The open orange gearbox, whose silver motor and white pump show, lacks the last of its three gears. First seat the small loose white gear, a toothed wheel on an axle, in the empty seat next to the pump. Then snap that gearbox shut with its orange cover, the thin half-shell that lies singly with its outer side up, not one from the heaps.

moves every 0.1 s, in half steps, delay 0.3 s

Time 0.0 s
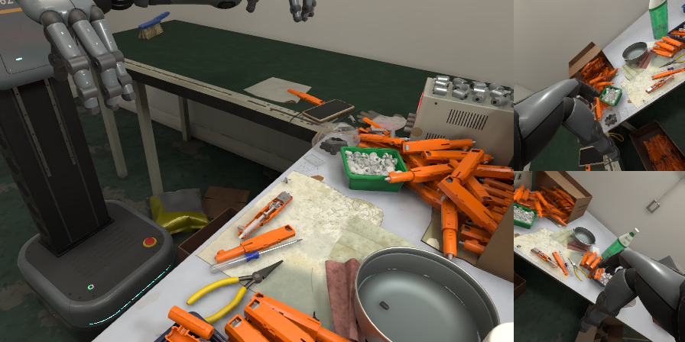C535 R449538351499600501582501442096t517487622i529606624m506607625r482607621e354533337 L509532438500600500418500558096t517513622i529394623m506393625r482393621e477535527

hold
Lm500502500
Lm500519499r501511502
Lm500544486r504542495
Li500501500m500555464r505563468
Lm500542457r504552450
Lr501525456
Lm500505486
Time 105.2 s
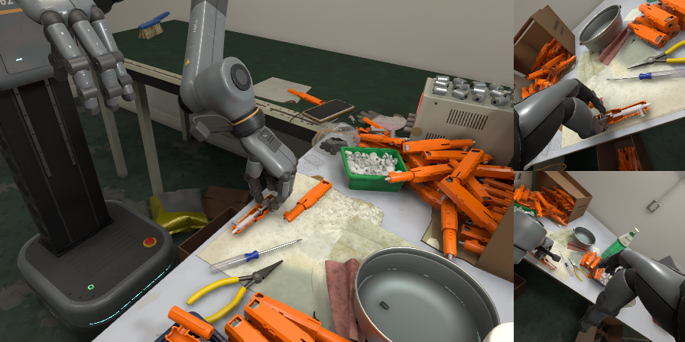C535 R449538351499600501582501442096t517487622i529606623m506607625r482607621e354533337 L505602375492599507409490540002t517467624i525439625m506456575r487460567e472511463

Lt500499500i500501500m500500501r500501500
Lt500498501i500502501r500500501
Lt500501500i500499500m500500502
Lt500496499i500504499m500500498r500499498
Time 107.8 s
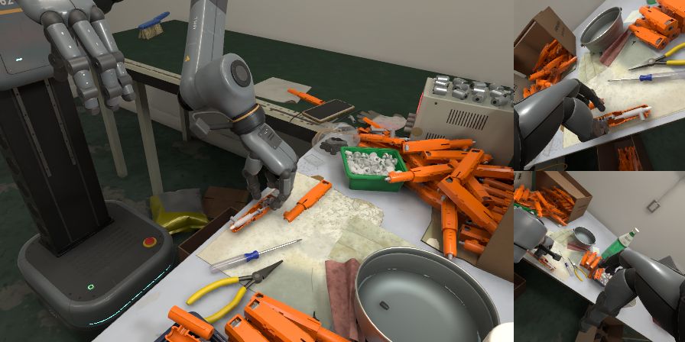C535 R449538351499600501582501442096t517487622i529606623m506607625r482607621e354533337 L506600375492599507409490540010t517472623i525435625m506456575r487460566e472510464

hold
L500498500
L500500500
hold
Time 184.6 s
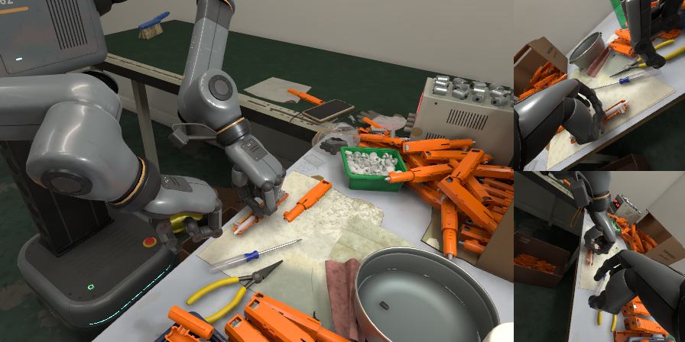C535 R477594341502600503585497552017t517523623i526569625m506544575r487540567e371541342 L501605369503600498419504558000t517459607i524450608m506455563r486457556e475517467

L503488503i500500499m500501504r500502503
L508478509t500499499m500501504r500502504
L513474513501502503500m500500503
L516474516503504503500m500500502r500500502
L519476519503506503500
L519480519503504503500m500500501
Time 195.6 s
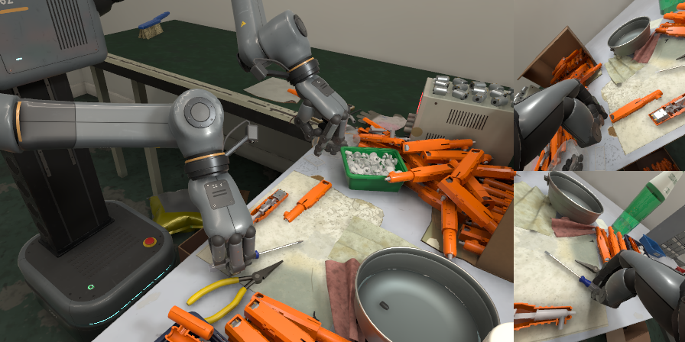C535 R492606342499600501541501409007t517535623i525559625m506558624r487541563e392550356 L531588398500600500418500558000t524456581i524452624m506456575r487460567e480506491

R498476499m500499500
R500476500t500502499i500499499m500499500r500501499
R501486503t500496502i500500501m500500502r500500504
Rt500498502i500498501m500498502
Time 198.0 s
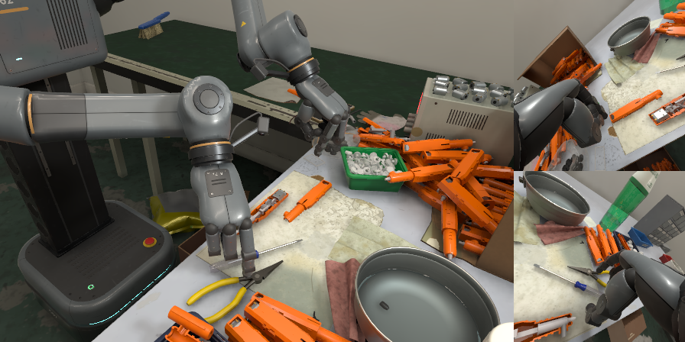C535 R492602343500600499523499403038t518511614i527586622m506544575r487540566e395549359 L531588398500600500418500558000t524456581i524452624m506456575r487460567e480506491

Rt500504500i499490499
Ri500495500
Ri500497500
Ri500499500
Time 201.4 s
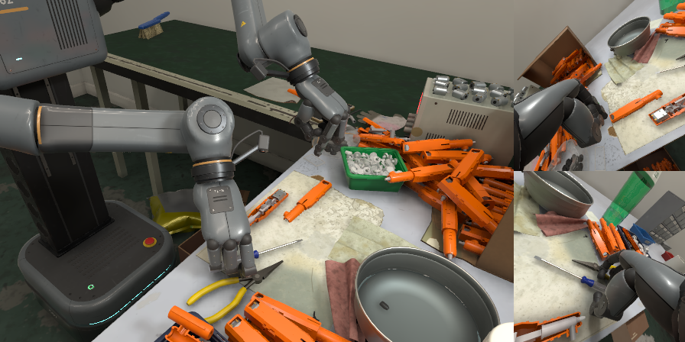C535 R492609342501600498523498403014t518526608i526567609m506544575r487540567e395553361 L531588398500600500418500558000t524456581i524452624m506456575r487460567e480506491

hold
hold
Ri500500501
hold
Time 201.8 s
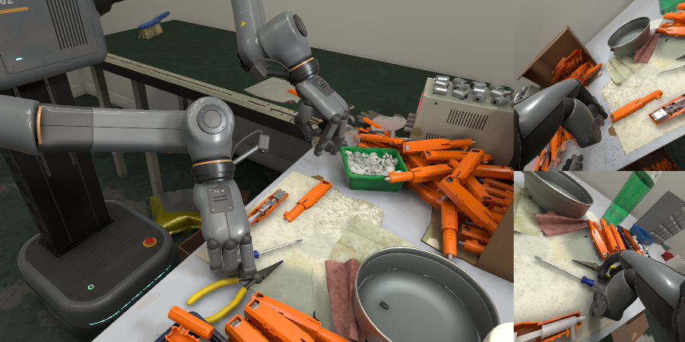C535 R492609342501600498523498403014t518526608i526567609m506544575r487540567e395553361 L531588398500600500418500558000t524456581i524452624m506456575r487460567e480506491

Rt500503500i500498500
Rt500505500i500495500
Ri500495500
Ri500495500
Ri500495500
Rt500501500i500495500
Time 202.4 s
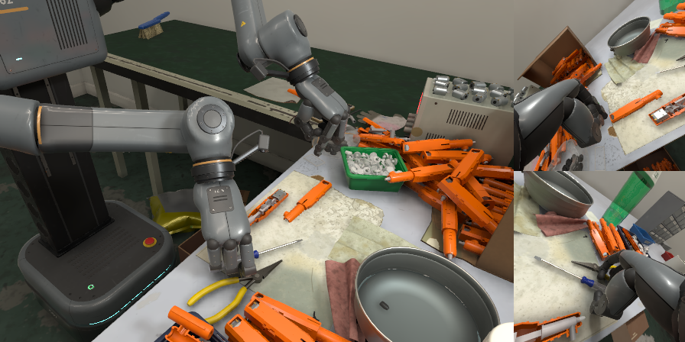C535 R492609342501600498523498403008t518530608i525564609m506544575r487540567e395553361 L531588398500600500418500558000t524456581i524452624m506456575r487460567e480506491

Rt500502500i500495500
Rt499502500i499494500
Rt499504500i499494500
Rt500500499i500499499
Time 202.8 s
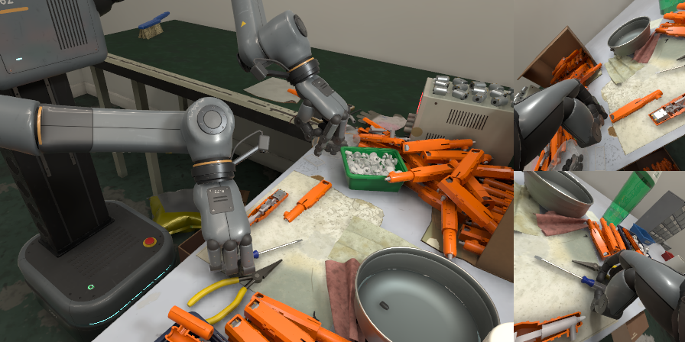C535 R492609342501600498523498403003t518531608i525558609m506544575r487540567e395553361 L531588398500600500418500558000t524456581i524452624m506456575r487460567e480506491

R500502500t501503498i500498497m500500498r500500498
Rt502504497i500496496m500500497r500500497
Rt501504498
R500502500t501505499i500495498m500500497r500500497
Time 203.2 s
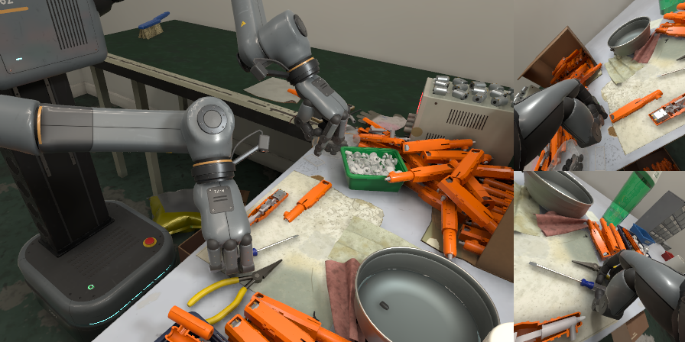C535 R492609342501600498523498403002t517532608i525556609m506544575r487540567e395553361 L531588398500600500418500558000t524456581i524452624m506456575r487460567e480506491

Rm500500497r500500497
Rm500500497r500500497
R500504500m500500497r500500497
hold
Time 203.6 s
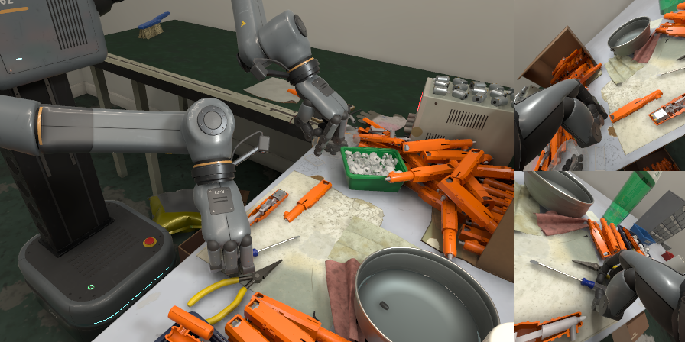C535 R492610342501600498523498403001t517532607i525556609m506544571r487540563e395553361 L531588398500600500418500558000t524456581i524452624m506456575r487460567e480506491

Rm500500497r500500497
hold
Rm500500497r500501498
hold
hold
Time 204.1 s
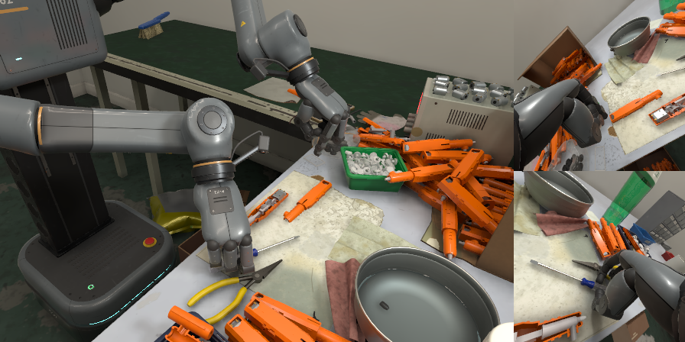C535 R493610342501600498523498403001t517532607i525556609m506544566r487540558e395553361 L531588398500600500418500558000t524456581i524452624m506456575r487460567e480506491

R498500499m500501498r500501499
R498496499
R500494500
R500492500
hold
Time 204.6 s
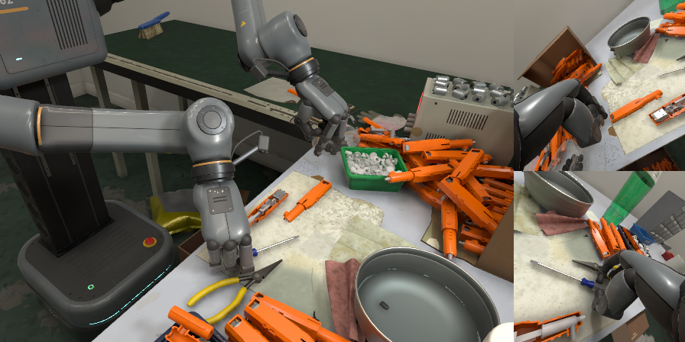C535 R492609342501600498523498403002t517533608i525556610m506545563r487542557e395553361 L531588398500600500418500558000t524456581i524452624m506456575r487460567e480506491

hold
hold
R495498503
R489498507
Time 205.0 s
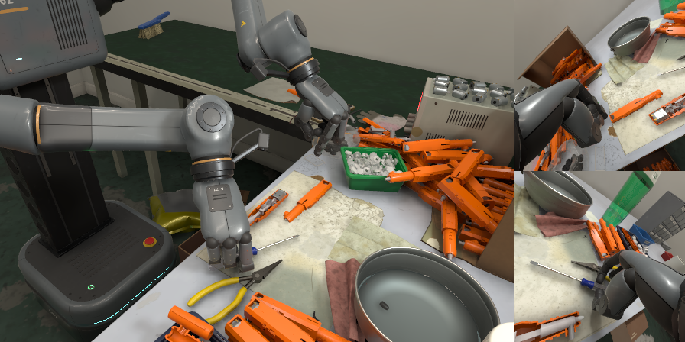C535 R492608342501600498523498403002t517533608i525556610m506545563r487542557e395553361 L531588398500600500418500558000t524456581i524452624m506456575r487460567e480506491

R487500508
R487500506
hold
hold
hold
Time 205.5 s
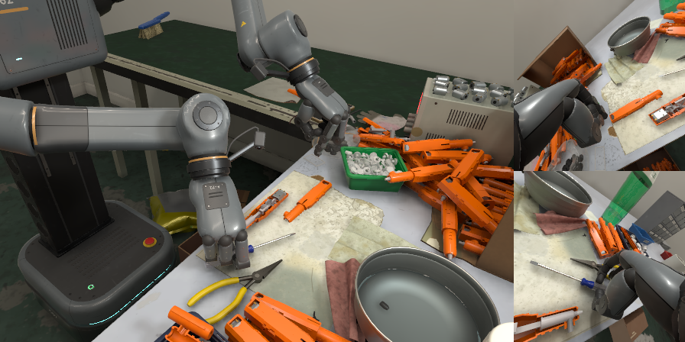C535 R490608344501600498524498403002t517533608i525556610m506545563r487542557e393553359 L531588398500600500418500558000t524456581i524452624m506456575r487460567e480506491

R499500502
R499502502
R500504500
R500506500
R500506500
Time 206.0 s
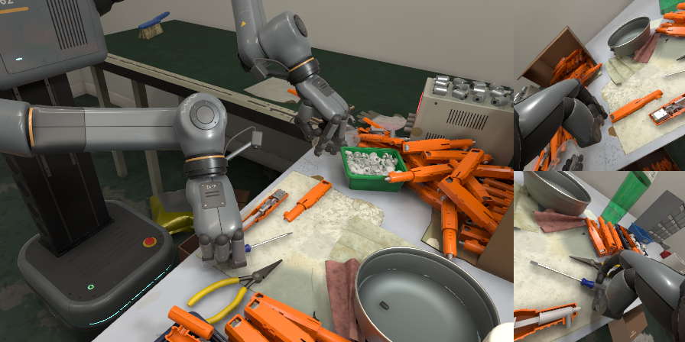C535 R489608344501600498523498403002t517533608i525556610m506545563r487542557e393554359 L531588398500600500418500558000t524456581i524452624m506456575r487460567e480506491

R500504500
R500504500
R500500500
hold
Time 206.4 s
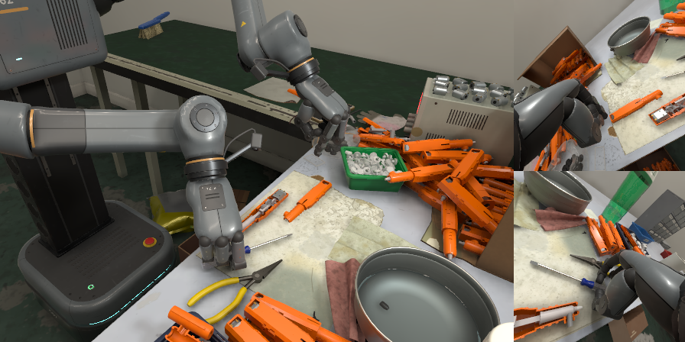C535 R490609344501600498524498403002t517533608i525556610m506545563r487542557e393554359 L531588398500600500418500558000t524456581i524452624m506456575r487460567e480506491

hold
hold
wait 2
Rt501503499i500497498r500501500
Rt500501500i500499500r500501500
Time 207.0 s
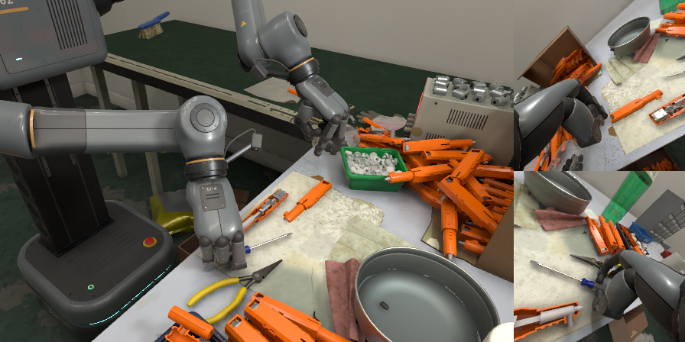C535 R490609344501600498524498403002t517533608i525556610m506545563r486542557e393554359 L531588398500600500418500558000t524456581i524452624m506456575r487460567e480506491

Rt500499500i500501500r500499500
Rt500498500i500502500r500499500
Rt500497500i500503500
Rt500497500i500503500
Rt500494501i501508500m500499503r500499503
Rt500497500m500498507r500499505
Rt500499500i500504500m500499508r500500507
Ri500501499m500499507r500499506
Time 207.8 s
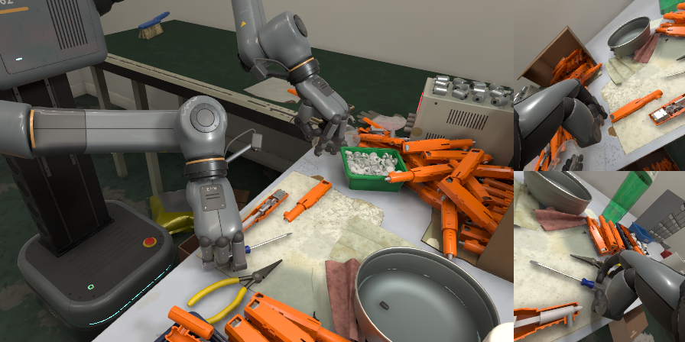C535 R490609344501600498523498403007t517529608i525559610m506545563r487542557e393554359 L531588398500600500418500558000t524456581i524452624m506456575r487460567e480506491

Rm500501505r500500505
Rt500501500
hold
Rm500500501
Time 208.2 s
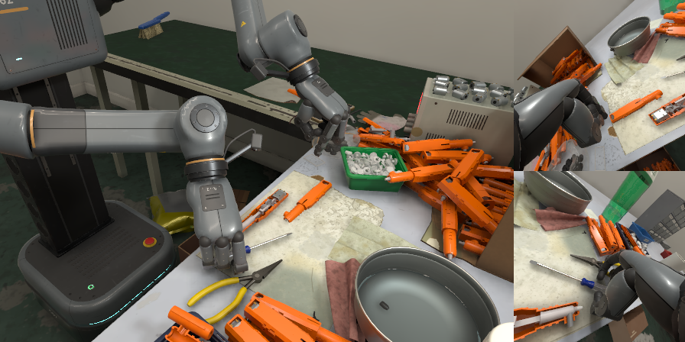C535 R490609344501600498523498403010t517527608i526565609m506543572r487540564e393554359 L531588398500600500418500558000t524456581i524452624m506456575r487460567e480506491

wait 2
R500502500
hold
R500504500
R500504500
R500504500
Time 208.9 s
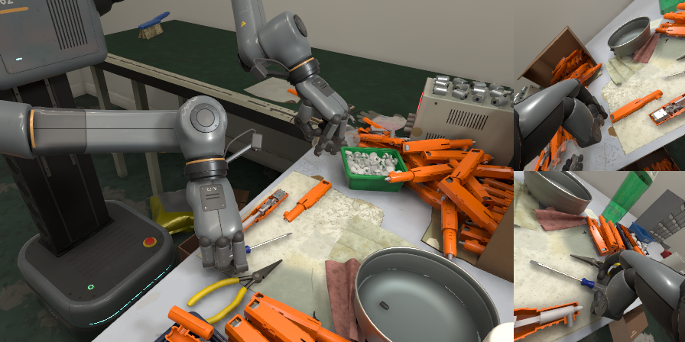C535 R490610344501600498524498403010t517528608i526565609m506544575r487541566e393554359 L531588398500600500418500558000t524456581i524452624m506456575r487460567e480506491

R500504500
R498504499
R498506499
hold
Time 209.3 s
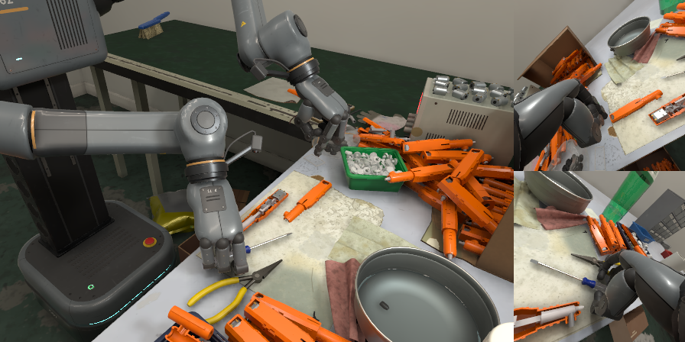C535 R490610344501600498524498403010t517528608i526565609m506544575r487541566e393554359 L531588398500600500418500558000t524456581i524452624m506456575r487460567e480506491

R500500500t500499500
hold
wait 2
Rt500499501
hold
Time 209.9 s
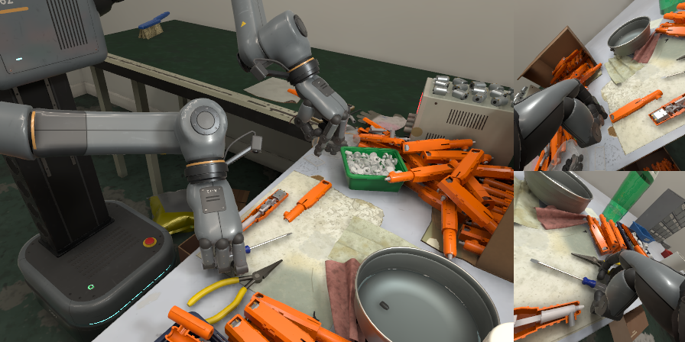C535 R490610344501600498523498403010t517528607i526565609m506544575r487541566e393555359 L531588398500600500418500558000t524456581i524452624m506456575r487460567e480506491

R501500498t500504500i500495500
hold
Rt500504500
Ri499495500
Rt500502500
Rt500498500i500499500
Rt501500499i500499498m500500499r500500499
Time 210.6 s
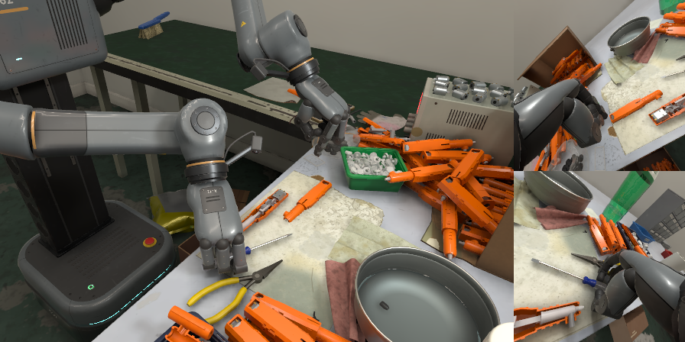C535 R490610344501600498524498403004t517531607i525560609m506544575r487541566e393555359 L531588398500600500418500558000t524456581i524452624m506456575r487460567e480506491

Rt501504498i500496497m500500497r500500497
Rt501506497i500495497
Rm500500497r500500497
Rt501506498i500494498m500500497r500500497
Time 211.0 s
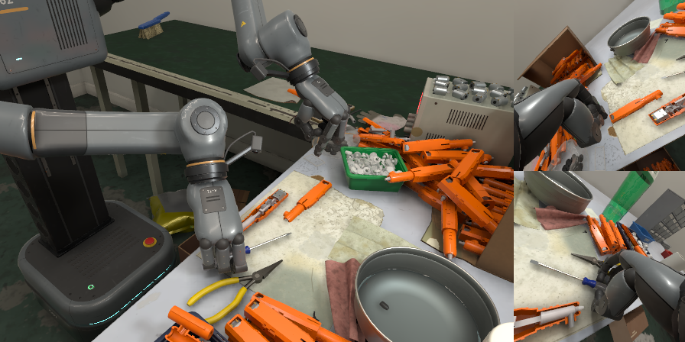C535 R490611344501600498523498403004t517531607i525558608m506544573r487541565e393555359 L531588398500600500418500558000t524456581i524452624m506456575r487460567e480506491

Rm500500497
Rm500500497r500500497
Rt501507498m500500497
R500496500i499494497m500500497r500501497
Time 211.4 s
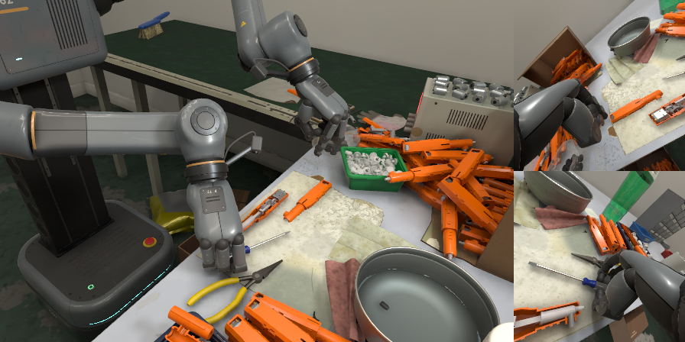C535 R490610344501600498523498403002t517532607i525557608m506544570r487541561e393555359 L531588398500600500418500558000t524456581i524452624m506456575r487460567e480506491

R500490500
R500486500m500500497r500501498
R500484500
R499482502
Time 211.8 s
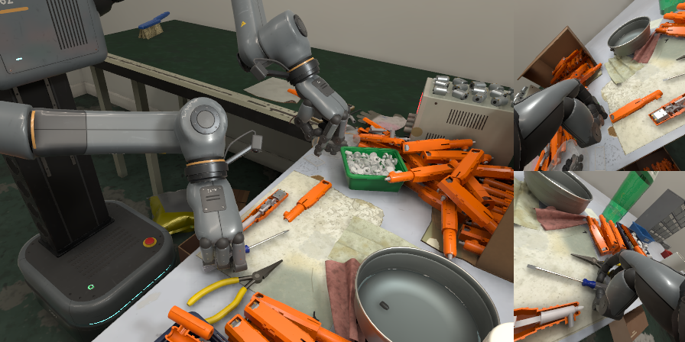C535 R490609344501600498523498403001t517533607i525557608m506544566r487542558e393554359 L531588398500600500418500558000t524456581i524452624m506456575r487460567e480506491

R499484502m500501499r500501499
hold
hold
R500500500
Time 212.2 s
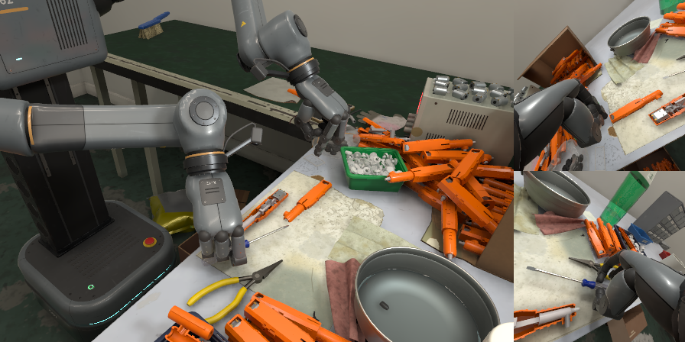C535 R490606344501600498523498403001t517533607i525557609m506544564r487542557e393553359 L531588398500600500418500558000t524456581i524452624m506456575r487460567e480506491

hold
R500494500494496500500 L501500503498496499500
R503484499483490501500 L504500506496490501500
R503476499475484500500 L506502508493486502500
R504472499473482499500 L506502508493484502500
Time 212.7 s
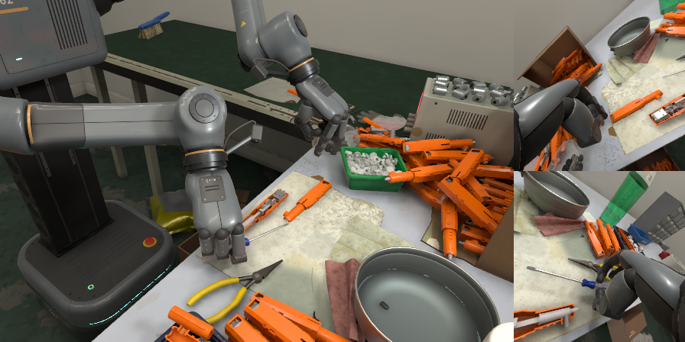C535 R490605344501600497525496403001t517533607i525557609m506545563r486543557e392553358 L532588398500600499418501557000t524456581i524452624m506456575r487460567e480506492

R504472499472484501500 L508502509494484500500
R504474501472484501500 L508502509494484500500
R506474502473482499500 L506504508493484502500
R506474502473482499500 L506502506491484501500
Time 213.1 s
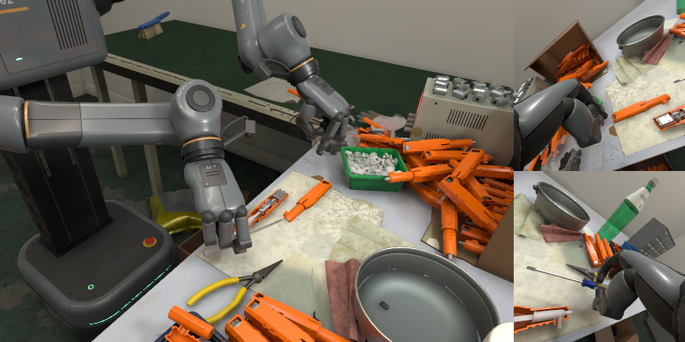C535 R491599343502597477536478410001t517533607i525557609m506545563r486543557e392551357 L533588399500600494412503547000t524456581i524452624m506456575r487460567e480507493

R505474504474484502500e498484493 L506500506492484499500
R506474508474484502500e498482493 L508502509494484500500
R506474508473482499500e496486492 L508502509493484502500
R506476508473482499500e496486492 L506502508493484502500
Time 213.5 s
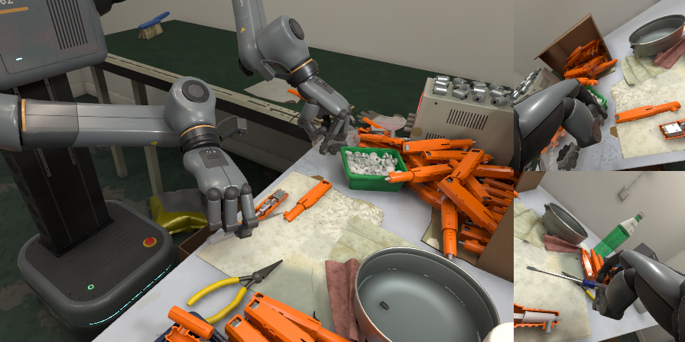C535 R492593343507590458548460422001t517533607i525557609m506545563r486543557e391548355 L534589401501599488407505535000t524456581i524452624m506456575r487460567e481509495

R505476510473482499500 L506502508494484500500
R504478512473484499500 L506502508494484500500
R504478512472484501500 L504502506494488500500
R504480512472482501500 L503502503497494501500
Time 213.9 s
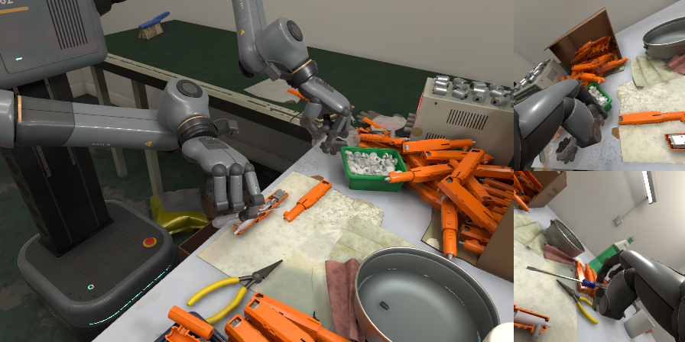C535 R494587344514580441557445439001t517533607i525557609m506545563r486543557e390545353 L536589402501599483403505523000t524456581i524452624m506456575r487460567e481510496

R504482514475482500500
R505482516475484500500 L500498500500500500500
R504484518473484499500
R504486520473482499500 L500500500
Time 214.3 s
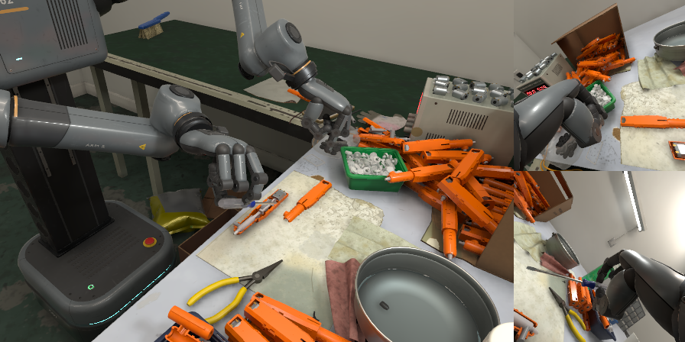C535 R495582347523566428564435460001t517533607i525557609m506545563r486543557e390543352 L537590403502598481402505517000t524456581i524452624m506456575r487460567e481511497

R502486520472482501500e501482496
R502488520472484501500
R503490522473484499500
R503492522475482500500
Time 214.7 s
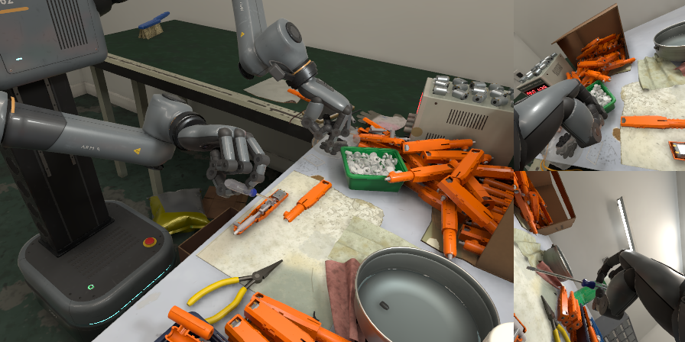C535 R496578351533550420568429483001t517533607i525557609m506545563r486543557e390540352 L537590403502598481402505517000t524456581i524452624m506456575r487460567e481511497

R502492524474482502500
R501494523472482501500
R500496525473484499500
R500496525473484499500e504486501
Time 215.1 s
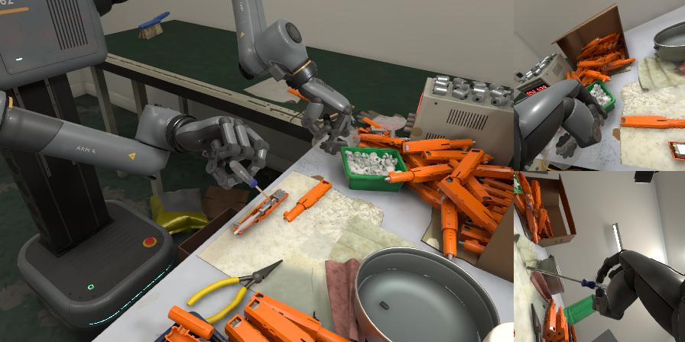C535 R497576356544533416569428508001t517533607i525557609m506545563r486543557e390538351 L537589403502598481402505517000t524456581i524452624m506456575r487460567e481511497

R500498525473482499500e506484502
R499500527473482499500e504486501
R497502528474482502500
R497502528474484502500
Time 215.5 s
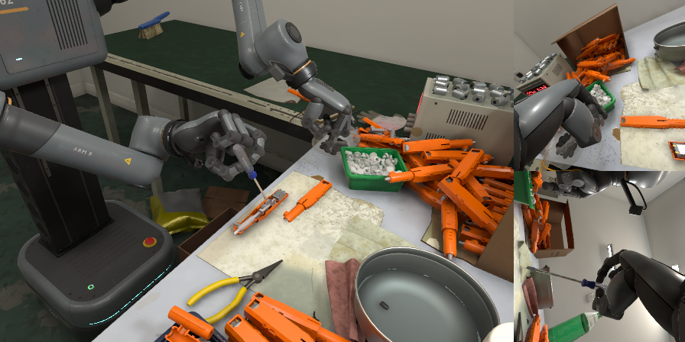C535 R497574362555515418566432532001t517533607i525557609m506545563r486543557e391535352 L537589403502598481402505517000t524456581i524452624m506456575r487460567e481511497

R497502522479488499500
R501500511489492501500
hold
R500500500500500500500
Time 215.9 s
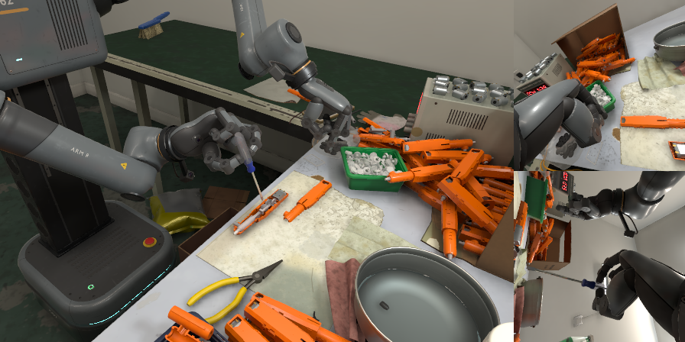C535 R497574368564500423561440551001t517533607i525557609m506545563r486543557e392534352 L537589403502598481402505517000t524456581i524452624m506456575r487460567e481511497

hold
hold
R501502498
R503506497
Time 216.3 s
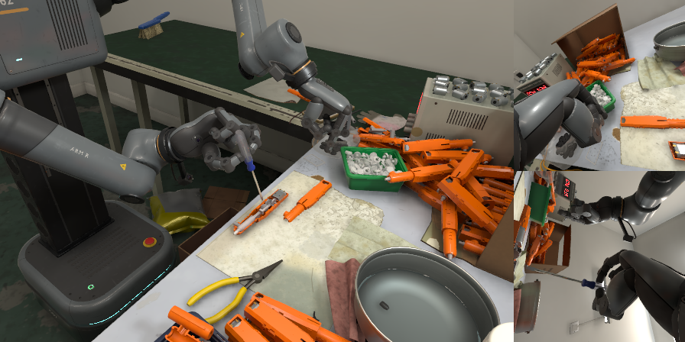C535 R497574368565499424561441553001t517533607i525557609m506545563r486543557e392533352 L537589403502598481402505517000t524456581i524452624m506456575r487460567e481511497

R505508497
R505508497
R505508497
R503506497
R501504498
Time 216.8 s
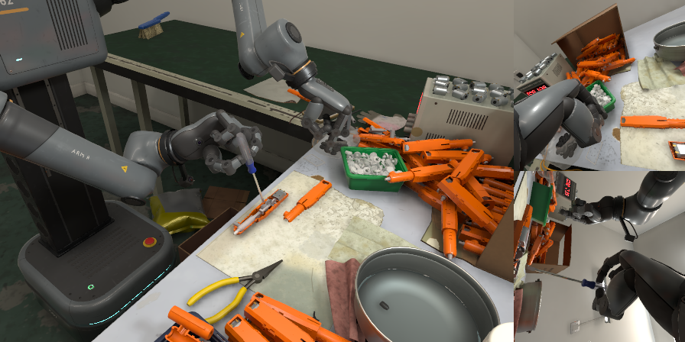C535 R498576368565499424561441553001t517533607i525557609m506545563r486543557e392534353 L537589403502598481402505517000t524456581i524452624m506456575r487460567e481511497

R500502500
Rt502506498i499493496
hold
hold
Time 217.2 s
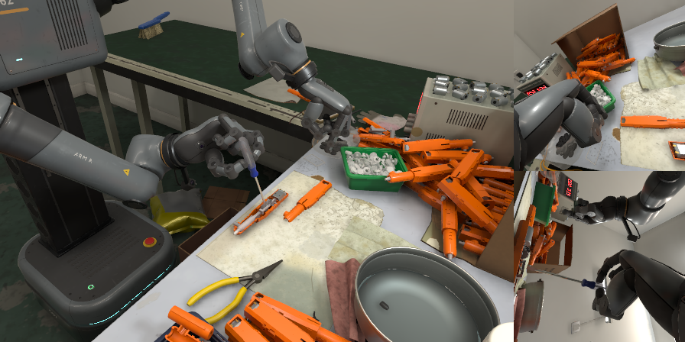C535 R499577367565499424561441553001t517533607i525557609m506545563r486543557e392535353 L537589403502598481402505517000t524456581i524452624m506456575r487460567e481511497

R500502500
hold
R499504502
R501504503
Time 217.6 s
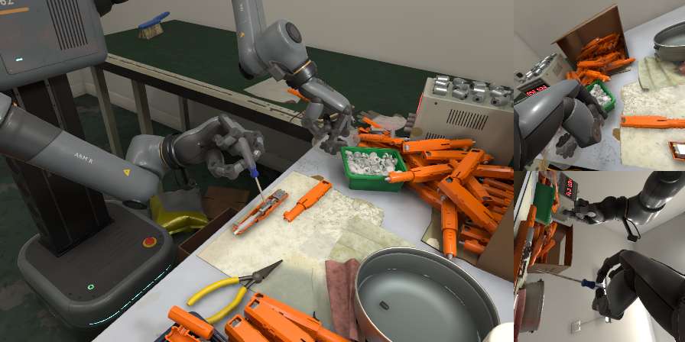C535 R499577367565499424561441553001t517533607i525556608m506545563r486543557e393535353 L537589403502598481402505517000t524456581i524452624m506456575r487460567e481511497

R502504501
R500504500
R500504500
R502504501
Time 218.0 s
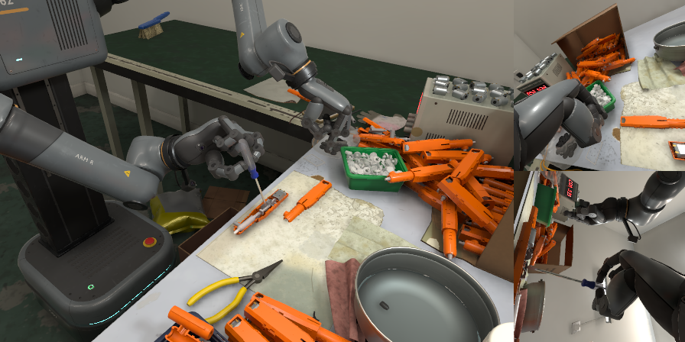C535 R499578367565499424561441553001t517533607i525556608m506545563r486543557e393536353 L537589403502598481402505517000t524456581i524452624m506456575r487460567e481511497

hold
hold
hold
R498500499
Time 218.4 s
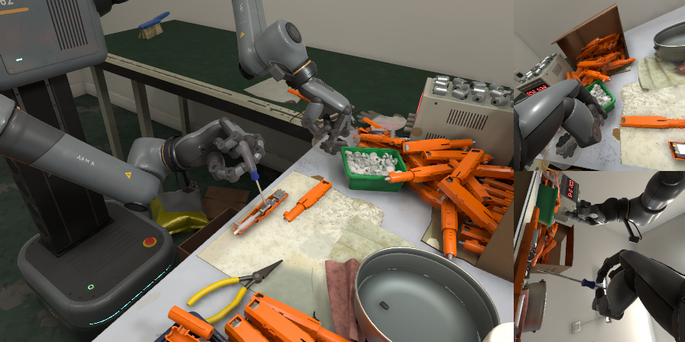C535 R499579368565499424561441553001t517533607i525556608m506545563r486543557e393537354 L537589403502598481402505517000t524456581i524452624m506456575r487460567e481511497

R496500499
hold
R498500499
R498500499
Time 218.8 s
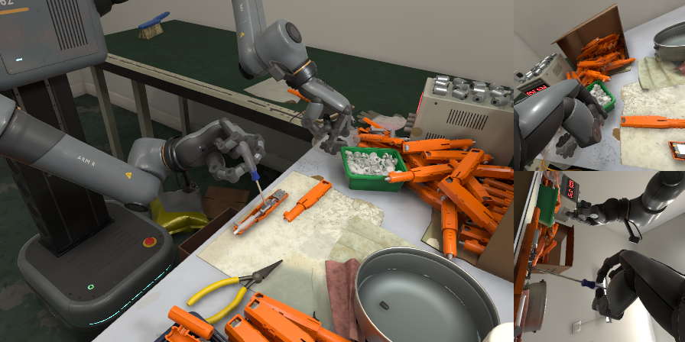C535 R499579367565499424561441553001t517533607i525556608m506545563r486543557e393537353 L537589403502598481402505517000t524456581i524452624m506456575r487460567e481511497

R496500499
hold
R497500501
R497500501
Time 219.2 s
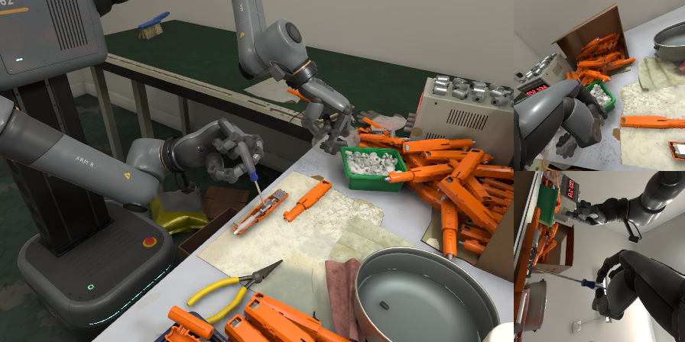C535 R498579367565499424561441553001t517533607i525556608m506545563r486543557e392537353 L537589403502598481402505517000t524456581i524452624m506456575r487460567e481511497

hold
R498498499
hold
hold
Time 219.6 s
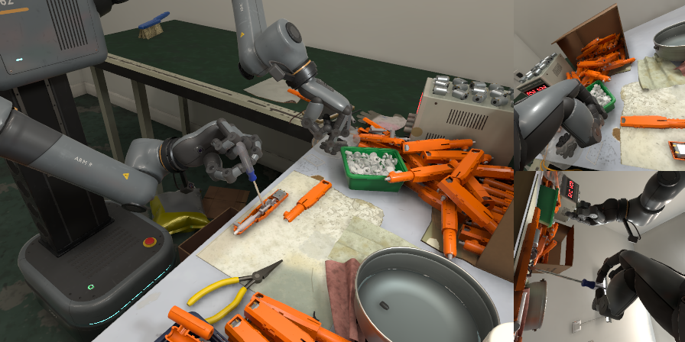C535 R498579367565499424561441553001t517533607i525556608m506545563r486543557e392537353 L537589403502598481402505517000t524456581i524452624m506456575r487460567e481511497

R500500500
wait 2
R498500499
hold
R496500499
Re500494500
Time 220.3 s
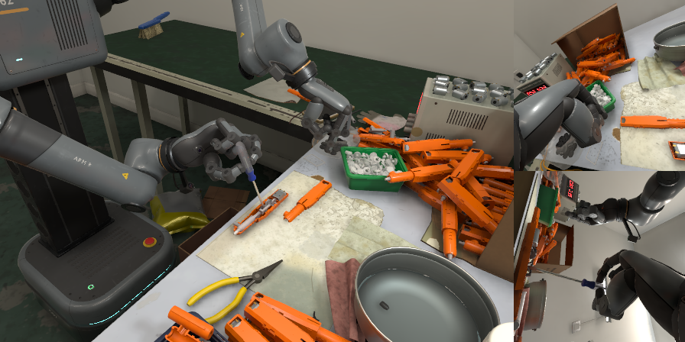C535 R498579367565499424561441553001t517533607i525556608m506545563r486543557e392536353 L537589403502598481402505517000t524456581i524452624m506456575r487460567e481511497

R498500499
R498498499
hold
R498500499
